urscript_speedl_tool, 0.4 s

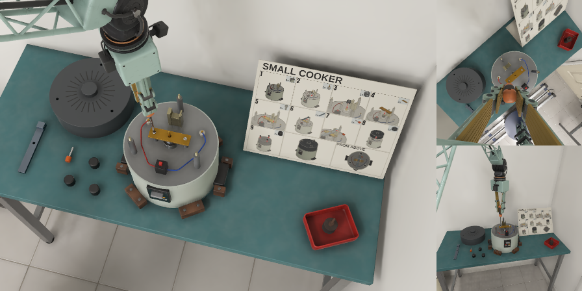R -168 1024 615, 2 100 0, 47 -1 -88, 32. Base. Camera 2141, 0 90 44, 100 0 0

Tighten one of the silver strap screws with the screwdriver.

speedl(in_tool([0.002, -0.004, 0.000, -0.03, -0.02, 1.50]), a=5)
rq_move(254)
set_base([0.000, 0.000, 0.000])
